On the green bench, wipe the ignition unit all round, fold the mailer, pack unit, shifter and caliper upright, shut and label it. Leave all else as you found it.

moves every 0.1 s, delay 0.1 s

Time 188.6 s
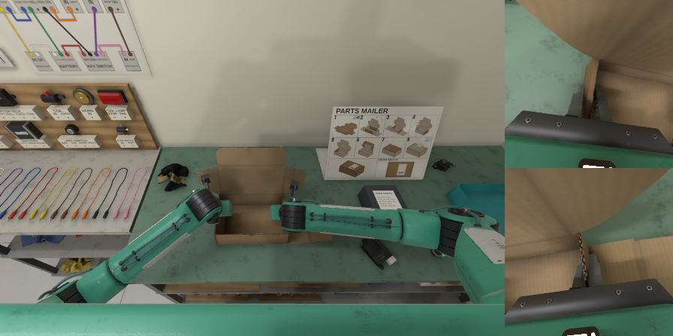C550 R527685350500583556600500499002e614617294 L469679346504591542600495500015e395646267 E500550

L499515502499500504492
L499516502499500504493
L500516502499500502494
L500516502499500501495
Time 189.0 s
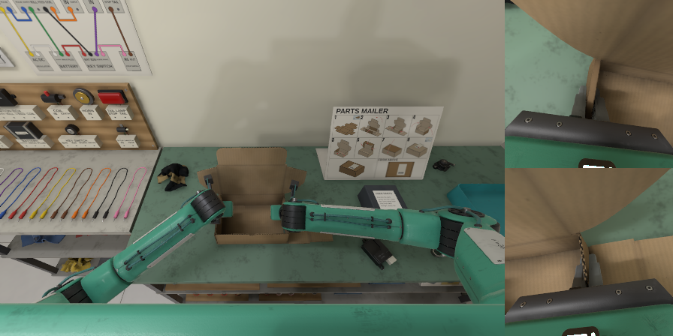C550 R528685350500583556600500499002e614617295 L469679346500591542600500500009e396646269 E500550

L500516502499500500495
R499515498
hold
L501515502499499500500
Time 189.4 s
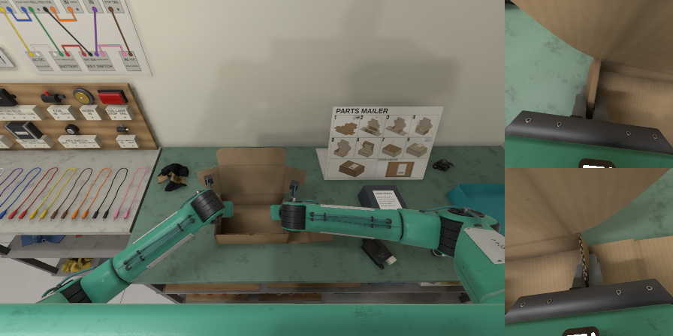C550 R528685350500583556600500499002e614617295 L469679346500591542600500499008e396646269 E500550

hold
hold
hold
hold
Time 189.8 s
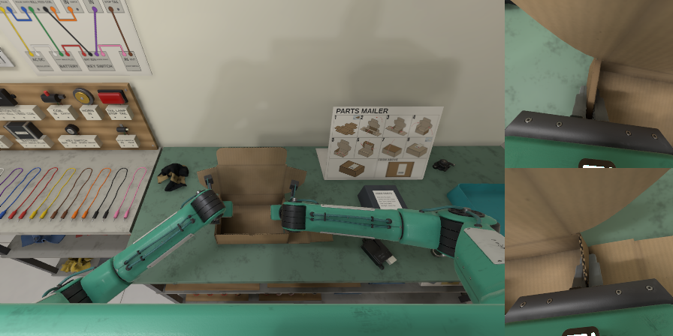C550 R528685350500583556600500499002e614617295 L469679346500591542600501499008e396646269 E500550

L501516502500499500507
L501517504503499500500
L500515505505500500500
L500512506506500500507
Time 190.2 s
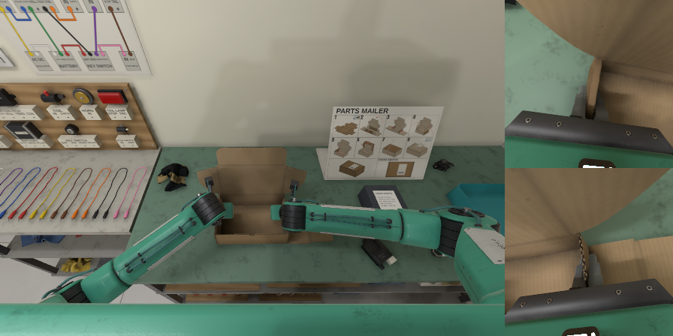C550 R528685350500583556600500499002e614617294 L469681346499589546600501499009e395646267 E500550

L500512507507499500500
L499510507508499500500
L499512508509499500500
L499514508
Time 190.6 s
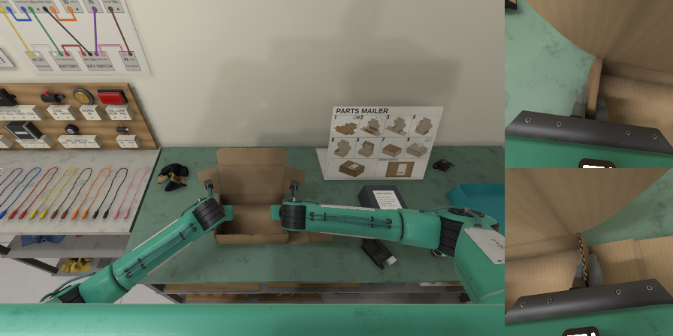C550 R528685350500583556600500499002e614617295 L469682348500585552600501500009e395647265 E500550

L499517508
L499519507
L499520507
hold
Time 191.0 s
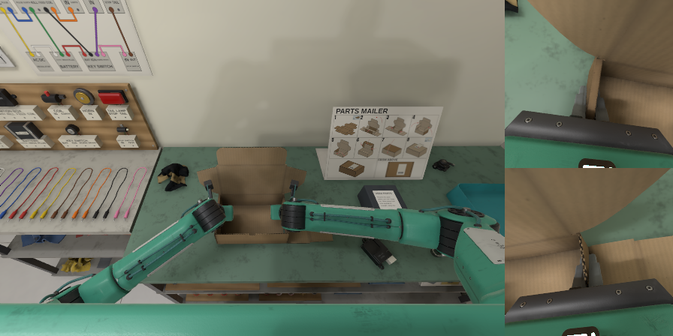C550 R528685351500583556600500499002e614617295 L469682349500585553600500500009e395647265 E500550

L499521507
hold
R499516498 L499521507504500500500
hold
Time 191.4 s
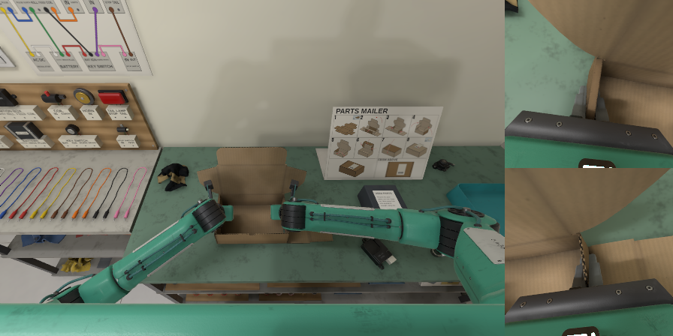C550 R528685351500583556600500499002e614617295 L469682349500584553600500500009e395647265 E500550

hold
hold
hold
L499522507
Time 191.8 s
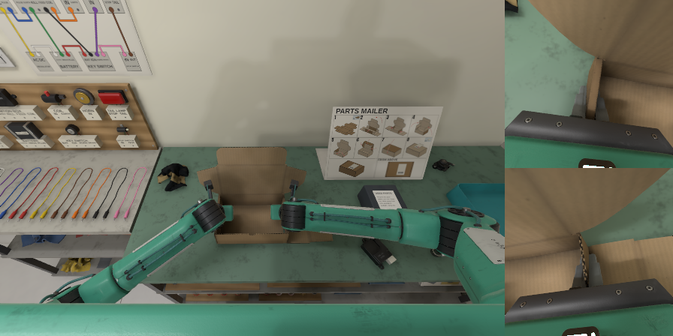C550 R528685351500583556600500499002e614617295 L469682349500584554600500500009e395647265 E500550

hold
L499523507
L499524507
hold
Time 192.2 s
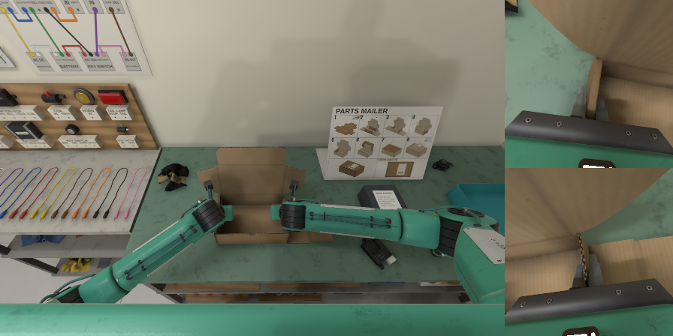C550 R528685351500583556600500499002e614617295 L469682349500584554600500500009e395647265 E500550

hold
hold
hold
hold
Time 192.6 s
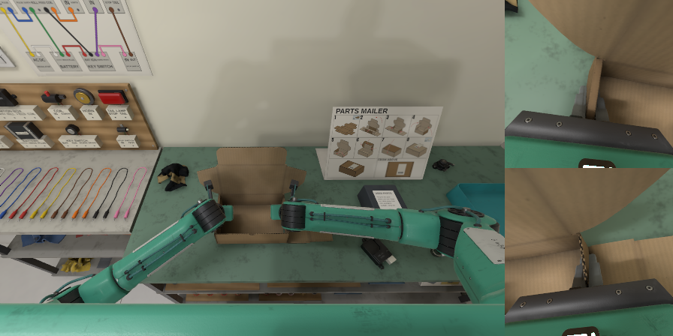C550 R528685351500583556600500499002e614617295 L469682349500584554600500500009e395647265 E500550

L499520507504500500490
L499516506
L499512506
L499508506
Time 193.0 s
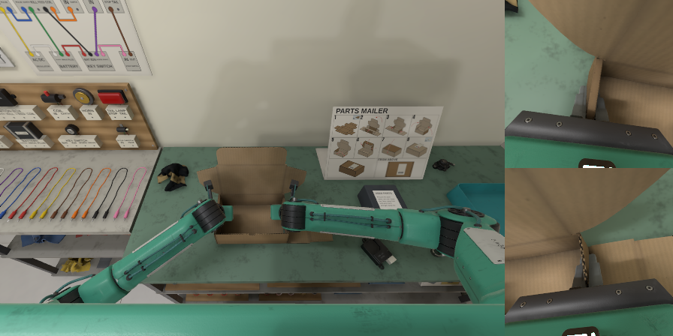C550 R527685350500583556600500499002e614617295 L469682348500584554600500500009e395647265 E500550

L500504506
R499515498 L500501505
L500500505
hold
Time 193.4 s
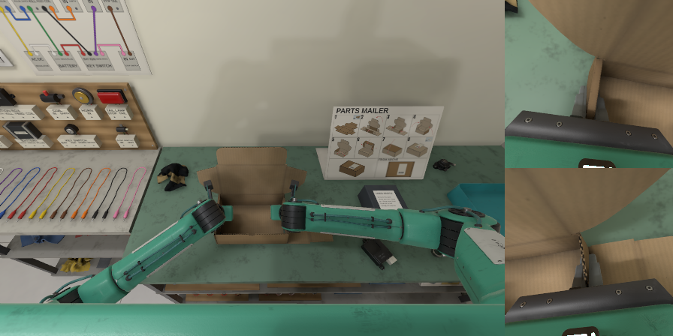C550 R528685349501583556600500499002e614617294 L469682348500585553600500499008e395647264 E500550

hold
hold
hold
R499515498 L500501504505499500507
L499503505506499500500
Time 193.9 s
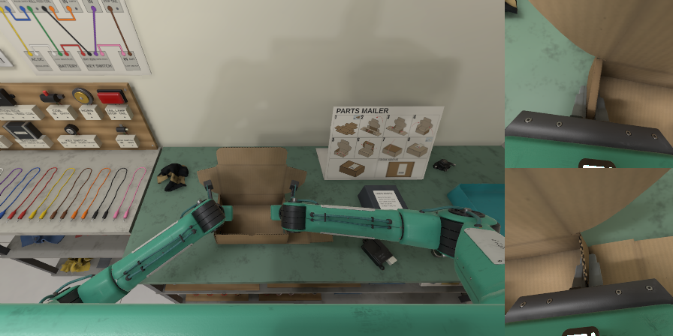C550 R528685349501583556600500499002e614617294 L469682348500584554600500499009e395647264 E500550

L499507505506499500507
L499510505507499501500
L498512505507499501500
L498515506507499501500
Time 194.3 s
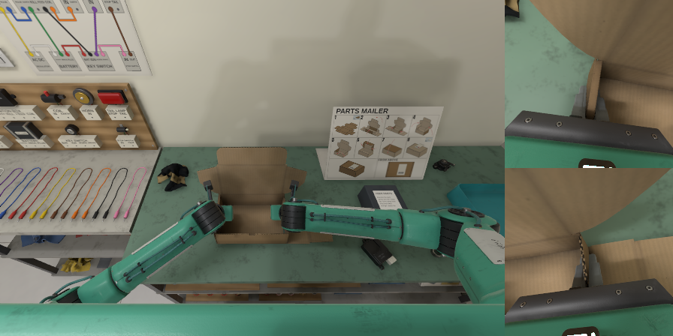C550 R528685350501583556600500499002e614617294 L469681349500582557600500499009e394647264 E500550

L498518506507499501500
L498520505
L498521505
L498522505
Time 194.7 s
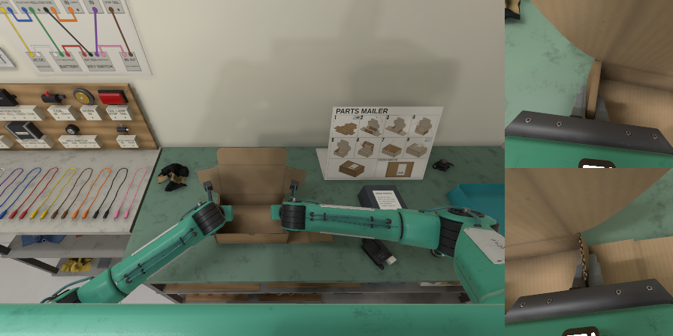C550 R528685350501583556600500499002e614617295 L469681350500581558600500499009e394647264 E500550

hold
hold
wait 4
L498523505
hold
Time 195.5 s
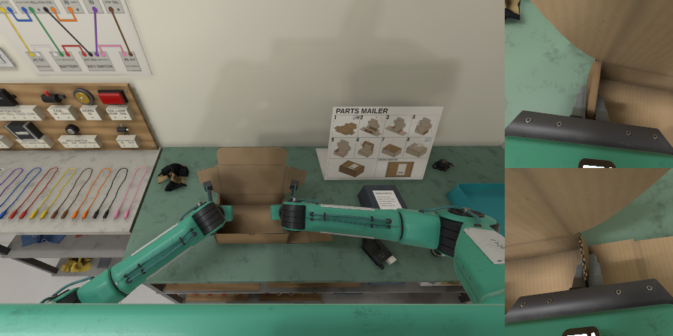C550 R528685351501583556600500499002e614617295 L469681350500581558600500499009e394647264 E500550

L498524505
L498525505
hold
hold
R499516498
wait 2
L498521505505499501490
L498517505
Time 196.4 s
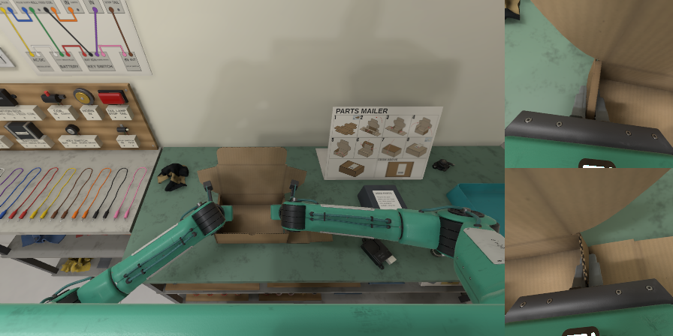C550 R528685351500583556600500499002e614617295 L469681350500581558600500499009e394647264 E500550

L499513506
L499509506
L499504506
L499501506
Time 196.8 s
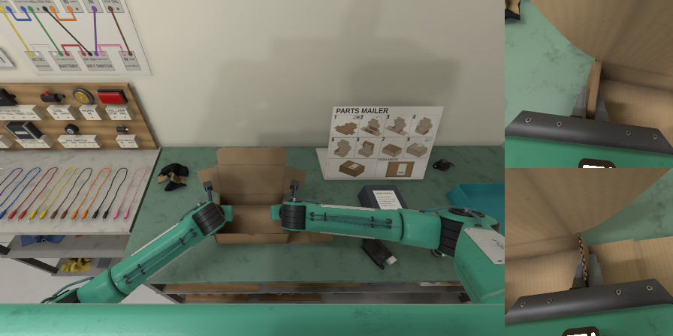C550 R528685350500583556600500499002e614617294 L469681349500581558600500499009e395647263 E500550

R499515498 L499500506
hold
hold
hold
hold
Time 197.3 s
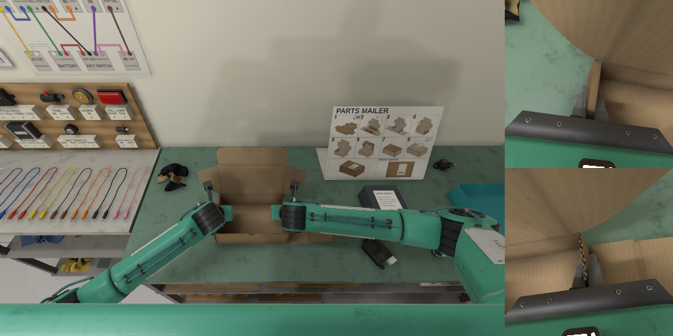C550 R528685349501583556600500499002e614617294 L469681349501581558600500499008e394647263 E500550

L499502505505498500508
L499505505
L499509504505498501508
L498513503504499501500
L498516503
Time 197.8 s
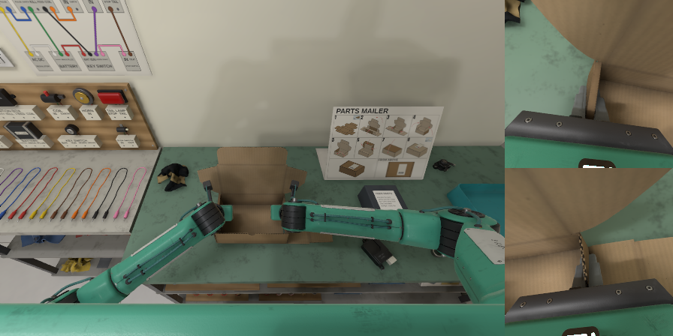C550 R528685350501583556600500498002e614617294 L469681350501580560600500499009e394647263 E500550

L498519503
L498521503
L498522503
L498522503
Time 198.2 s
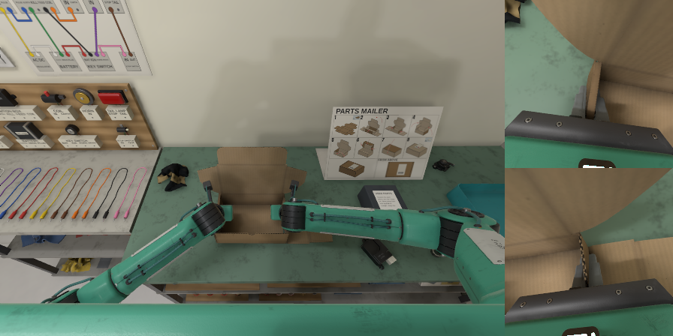C550 R528685350501583556600500499002e614617295 L469681351501580560600500499010e394647263 E500550

L498522503
L498523503
hold
L498522503
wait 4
L498523504
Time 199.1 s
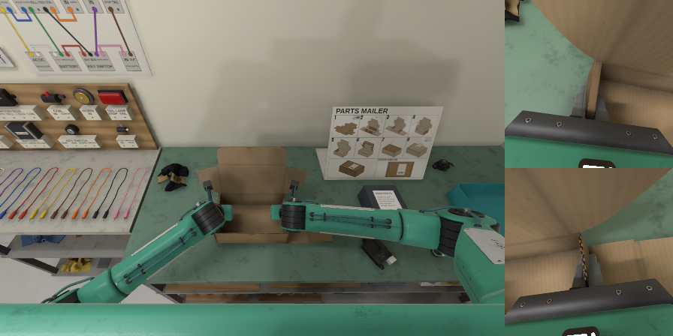C550 R528685351501583556600500499002e614617295 L469681351501581559600500499009e395647263 E500550

L498524504
hold
hold
L498524504
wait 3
L498520504505499501490
L498516504
L498512505
